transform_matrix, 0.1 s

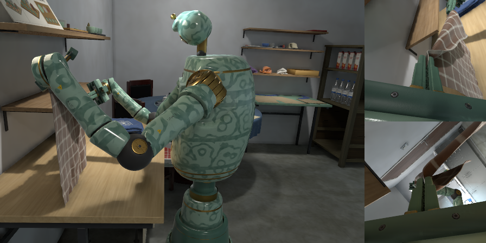R 534 -125 1158, 28 95 -13, -46 1 -89, 2. L 535 212 1267, 37 -88 -28, -63 -1 -78, 2. Base. Camera 157 1102 1397, -4 -96 -26, -100 3 5
right matrix: 0.842 -0.460 0.283 0.534 -0.312 0.014 0.950 -0.125 -0.441 -0.888 -0.131 1.158; gripper: 0.002
left matrix: -0.686 -0.627 0.369 0.535 -0.466 -0.012 -0.885 0.212 0.559 -0.779 -0.284 1.267; gripper: 0.002
base: 0.000 0.000 0.000

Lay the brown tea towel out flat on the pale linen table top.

right matrix: 0.842 -0.462 0.280 0.518 -0.310 0.011 0.951 -0.125 -0.442 -0.887 -0.133 1.146; gripper: 0.000
left matrix: -0.679 -0.641 0.357 0.519 -0.464 -0.001 -0.886 0.213 0.568 -0.767 -0.297 1.255; gripper: 0.000
